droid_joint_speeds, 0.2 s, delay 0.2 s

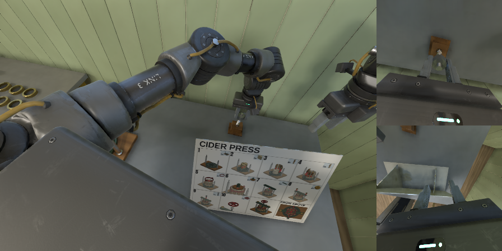R joints 119 22 -115 103 -71 23 130, 520 -181 313, 0 -1 -100, 63 -78 0, 46. L joints 89 -10 -120 44 -68 21 -19, 625 33 111, 0 0 -100, -22 98 0, 31. Torso joints 740. Base. Camera 114 34 685, 50 27 -82, 47 -88 0

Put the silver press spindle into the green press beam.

[0.00, 0.00, 0.00, -0.01, 0.00, 0.00, -0.01, 0.58, 0.21, 0.09, 0.14, 0.18, -0.17, 0.07, 0.06, 1.00, 0.000, 0.000, 0.000, 0.00]
